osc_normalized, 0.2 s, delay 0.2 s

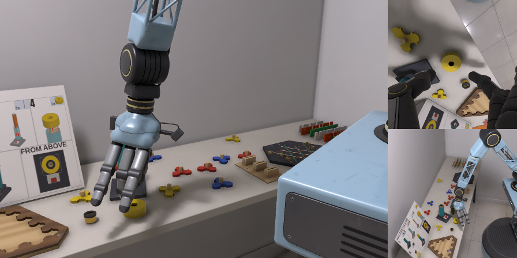R 607 90 81, 11 11 -99, -51 86 4, 70, tips 0 -48 176, 30 124 157, 0 46 178, -30 122 159. Camera 39 507 424, 64 -71 -30, -75 -66 -2

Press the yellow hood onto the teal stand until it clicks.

[0.005, 0.004, -0.130, 0.000, 0.000, 0.000, 0.22, 0.000, 0.001, 0.005, 0.000, 0.002, -0.001, 0.000, 0.002, 0.005, 0.000, 0.003, -0.004]
